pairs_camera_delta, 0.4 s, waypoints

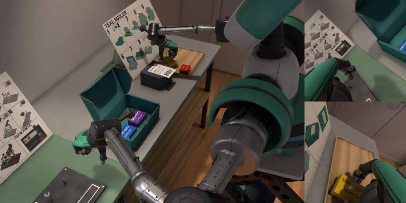R 77 -222 1586, 2 76 65, 75 -44 49, 39, tips 16 18 124, 24 72 125, 6 73 125, -10 40 62, -21 39 56. L -180 167 972, 2 76 65, 74 42 -52, 56, tips 15 -12 125, 23 -83 125, 6 -82 125, -9 -40 65, -22 -39 59. Base. Camera 1635, -1 -77 -64

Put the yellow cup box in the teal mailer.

R: position x=-2 y=-56 z=-56 rotation rx=+0.1 ry=-1.4 rz=-1.1 grip=-15 thumb thumb_x=+1 thumb_y=+21 thumb_z=-5 index index_x=-1 index_y=-11 index_z=-2 middle middle_x=+0 middle_y=-11 middle_z=-3 ring ring_x=+0 ring_y=+0 ring_z=-4 little little_x=+0 little_y=+0 little_z=-2 | L: position x=+0 y=+0 z=+0 grip=+1 thumb thumb_x=+0 thumb_y=+0 thumb_z=+0 index index_x=+0 index_y=+0 index_z=+1 ring ring_x=+0 ring_y=+0 ring_z=+0 little little_x=+0 little_y=+0 little_z=+1 | base forward=+0 left=+0 turn_left=+0.0
